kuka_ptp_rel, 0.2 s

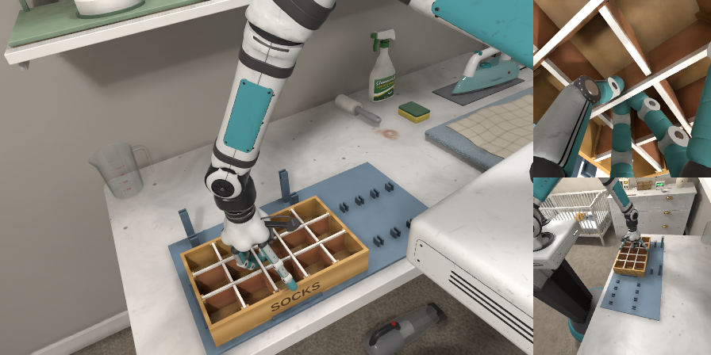R joints -38 51 103 -9 27 -36, 470 303 78, 3 -7 -100, 13 99 -7, 4, tips 0 -11 148, 108 -36 133, 7 7 148, -6 7 150, -104 -34 136. Torso joints 798. Camera -40 501 712, 71 -36 -61, -53 -84 -13

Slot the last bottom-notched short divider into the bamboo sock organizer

PTP_REL {A1 -0.04, A2 0.31, A3 -0.18, A4 -0.04, A5 -0.12, A6 0.09}
GRIP(4.1)
SET_thumb({thumb_x 0.0, thumb_y -3.3, thumb_z 0.5})
SET_middle({middle_x 2.1, middle_y 2.0, middle_z 1.0})
SET_ring({ring_x -3.1, ring_y 4.0, ring_z 1.0})
SET_little({little_x 0.8, little_y 1.8, little_z 0.9})
